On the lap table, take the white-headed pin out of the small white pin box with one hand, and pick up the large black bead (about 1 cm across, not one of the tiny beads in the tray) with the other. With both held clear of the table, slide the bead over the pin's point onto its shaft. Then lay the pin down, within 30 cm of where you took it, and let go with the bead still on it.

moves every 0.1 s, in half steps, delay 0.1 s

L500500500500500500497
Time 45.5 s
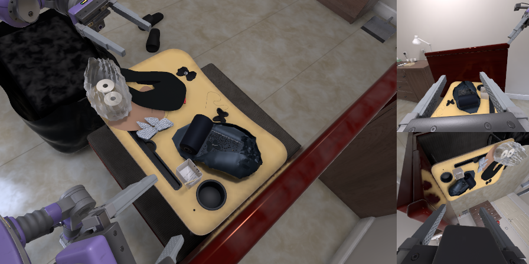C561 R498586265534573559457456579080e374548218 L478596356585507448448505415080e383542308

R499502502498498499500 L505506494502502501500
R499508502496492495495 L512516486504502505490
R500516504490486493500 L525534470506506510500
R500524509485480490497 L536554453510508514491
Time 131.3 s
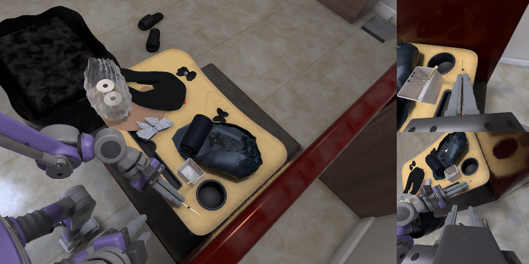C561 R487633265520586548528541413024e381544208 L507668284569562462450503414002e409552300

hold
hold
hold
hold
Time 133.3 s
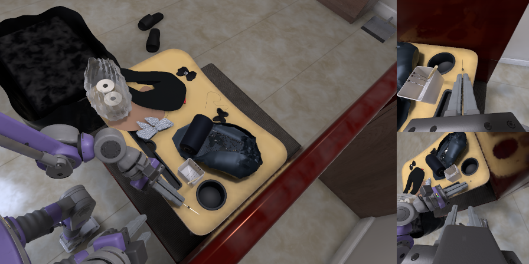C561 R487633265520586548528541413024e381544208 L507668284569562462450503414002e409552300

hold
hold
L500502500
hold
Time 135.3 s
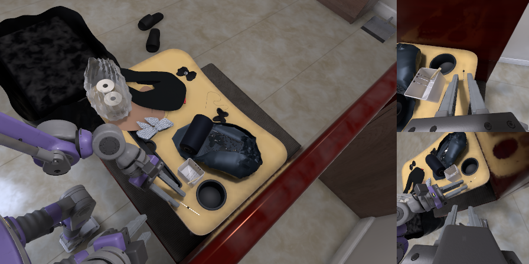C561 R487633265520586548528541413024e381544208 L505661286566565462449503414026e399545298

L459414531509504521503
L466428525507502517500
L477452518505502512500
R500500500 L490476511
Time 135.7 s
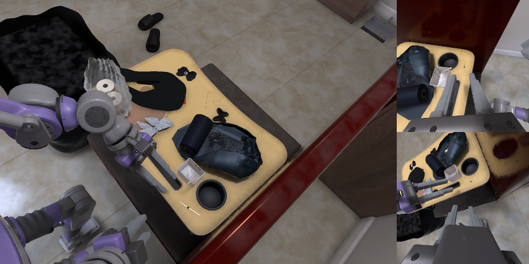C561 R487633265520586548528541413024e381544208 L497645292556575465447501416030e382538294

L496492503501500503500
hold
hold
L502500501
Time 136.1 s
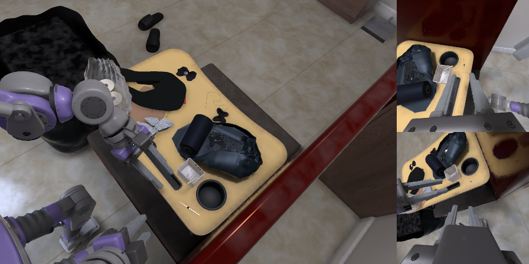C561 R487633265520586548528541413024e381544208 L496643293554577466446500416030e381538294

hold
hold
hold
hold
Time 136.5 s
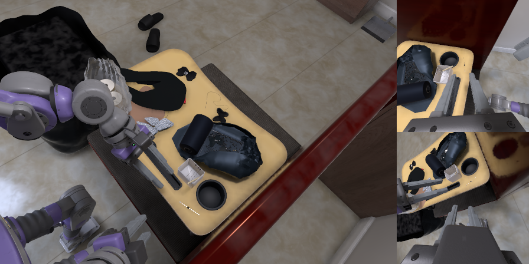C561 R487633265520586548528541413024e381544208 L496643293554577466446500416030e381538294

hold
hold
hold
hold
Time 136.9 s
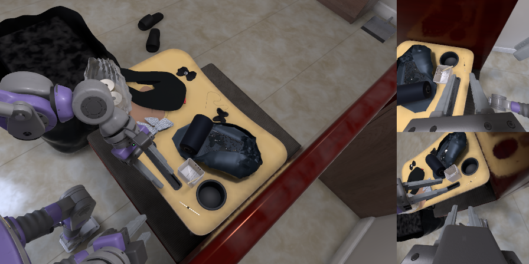C561 R487633265520586548528541413024e381544208 L496643293554577466446500416030e381538294

hold
hold
hold
hold
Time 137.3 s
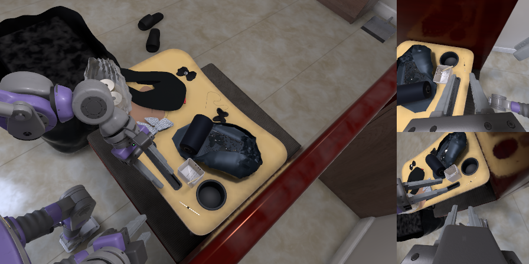C561 R487633265520586548528541413024e381544208 L496643293554577466446500416030e381538294

hold
hold
hold
hold
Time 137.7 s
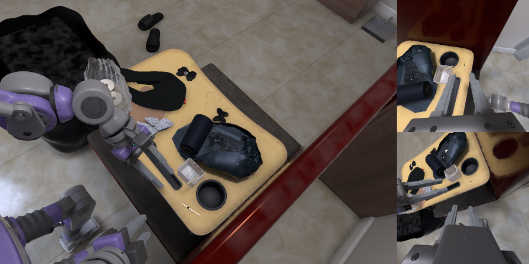C561 R487633265520586548528541413024e381544208 L496643293554577466446500416030e381538294

hold
hold
hold
hold
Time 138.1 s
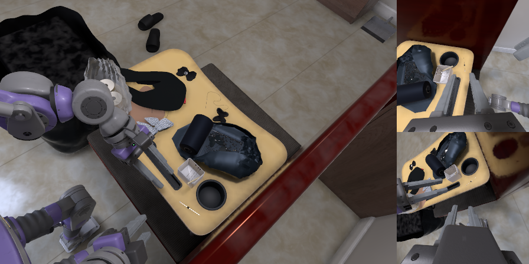C561 R487633265520586548528541413024e381544208 L496643293554577466446500416030e381538294

hold
hold
hold
hold
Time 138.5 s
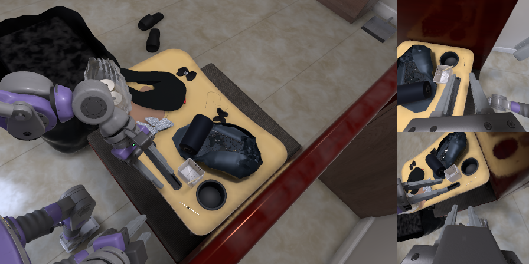C561 R487633265520586548528541413024e381544208 L496643293554577466446500416030e381538294

hold
hold
hold
hold
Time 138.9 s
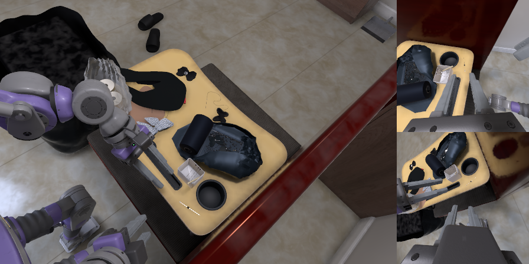C561 R487633265520586548528541413024e381544208 L496643293554577466446500416030e381538294

hold
hold
hold
hold
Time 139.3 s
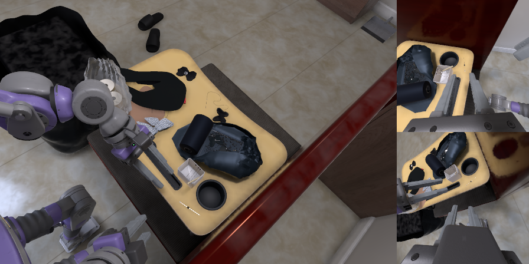C561 R487633265520586548528541413024e381544208 L496643293554577466446500416030e381538294

hold
hold
hold
hold
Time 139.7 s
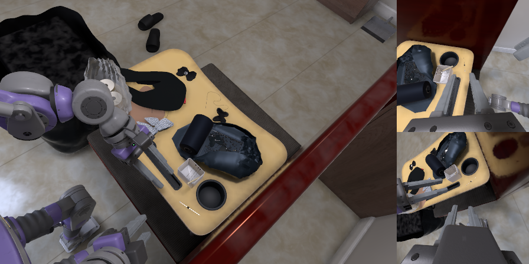C561 R487633265520586548528541413024e381544208 L496643293554577466446500416030e381538294

hold
hold
hold
hold
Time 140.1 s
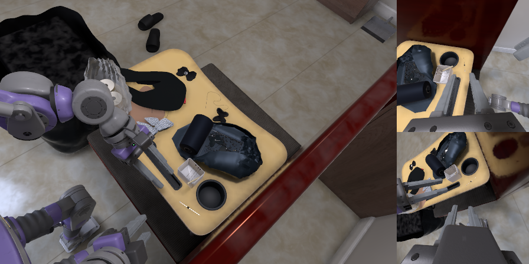C561 R487633265520586548528541413024e381544208 L496643293554577466446500416030e381538294

hold
hold
hold
hold
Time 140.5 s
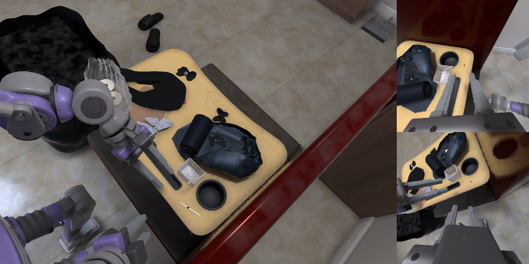C561 R487633265520586548528541413024e381544208 L496643293554577466446500416030e381538294

hold
hold
hold
hold
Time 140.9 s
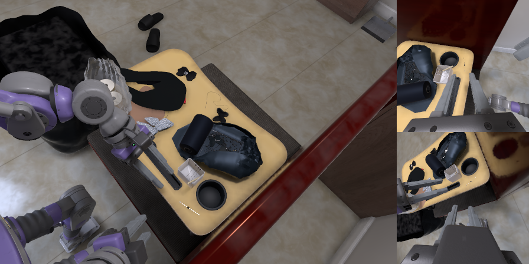C561 R487633265520586548528541413024e381544208 L496643293554577466446500416030e381538294

hold
hold
hold
hold
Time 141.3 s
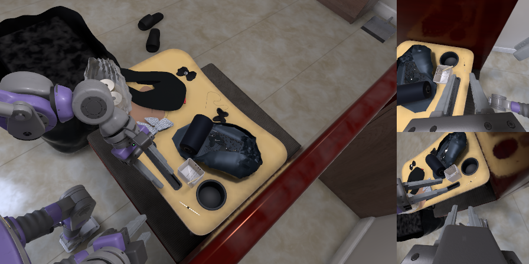C561 R487633265520586548528541413024e381544208 L496643293554577466446500416030e381538294

hold
hold
hold
hold
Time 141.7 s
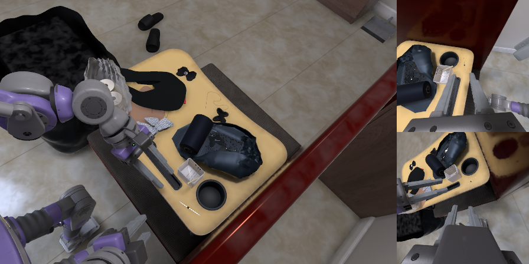C561 R487633265520586548528541413024e381544208 L496643293554577466446500416030e381538294

hold
hold
hold
hold
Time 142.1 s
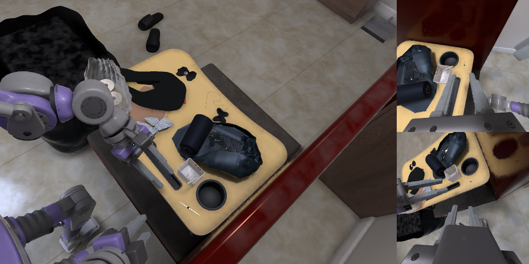C561 R487633265520586548528541413024e381544208 L496643293554577466446500416030e381538294

hold
hold
hold
hold
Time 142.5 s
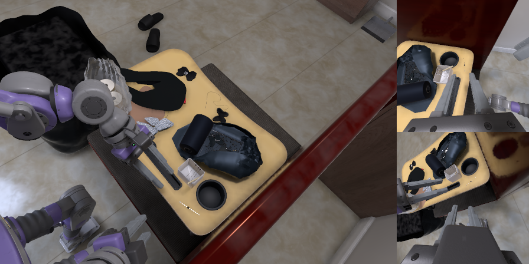C561 R487633265520586548528541413024e381544208 L496643293554577466446500416030e381538294

hold
hold
hold
hold
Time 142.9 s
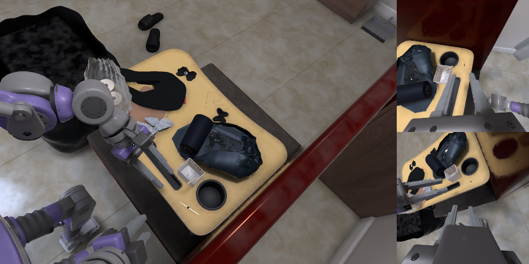C561 R487633265520586548528541413024e381544208 L496643293554577466446500416030e381538294

hold
hold
hold
hold
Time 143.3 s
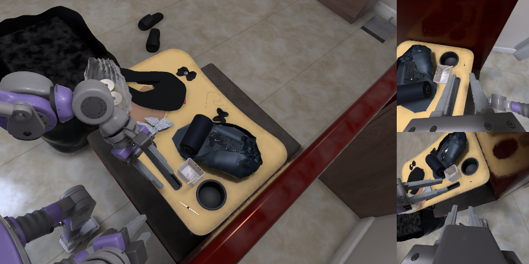C561 R487633265520586548528541413024e381544208 L496643293554577466446500416030e381538294

hold
hold
hold
hold
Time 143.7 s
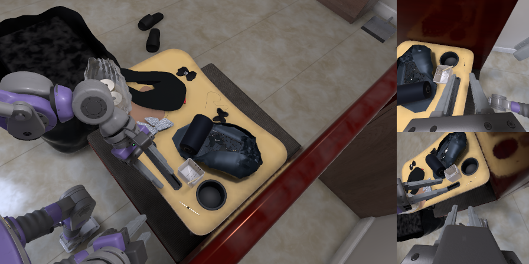C561 R487633265520586548528541413024e381544208 L496643293554577466446500416030e381538294

hold
hold
hold
hold
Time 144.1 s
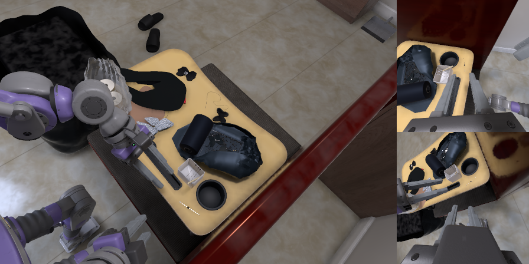C561 R487633265520586548528541413024e381544208 L496643293554577466446500416030e381538294

hold
hold
hold
hold
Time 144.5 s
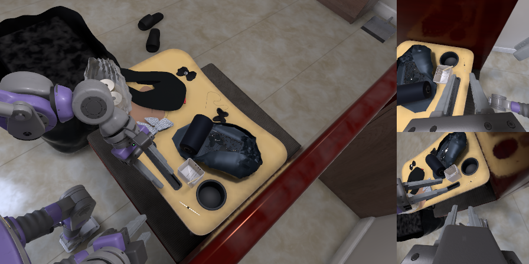C561 R487633265520586548528541413024e381544208 L496643293554577466446500416030e381538294

hold
hold
hold
hold
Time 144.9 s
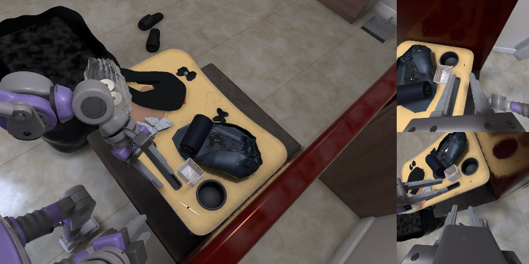C561 R487633265520586548528541413024e381544208 L496643293554577466446500416030e381538294

hold
hold
hold
hold
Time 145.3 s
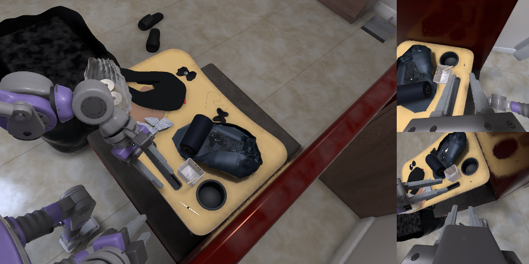C561 R487633265520586548528541413024e381544208 L496643293554577466446500416030e381538294

done
